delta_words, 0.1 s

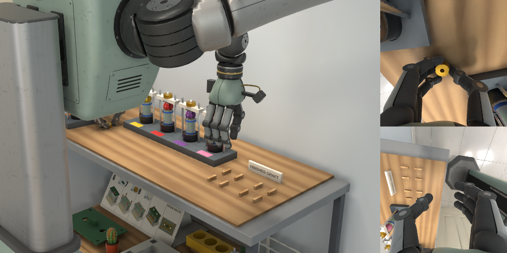R 90 520 1276, -2 100 -4, -57 -4 -82, 44, tips 0 -32 145, 23 29 146, 0 30 147, -23 29 146. L -278 712 1871, -2 100 -2, 92 3 38, 24, tips 0 19 144, 23 -9 144, 0 -23 147, -23 -9 144. Base. Camera 1578, 0 36 93, 100 -1 0

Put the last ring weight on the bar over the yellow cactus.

R right 0 open 1t500500500i500499500m500500500r500500500 L left 1 up 12 tipaway 0 close 15t500489496i500500500m500511497r500500500 B500500500
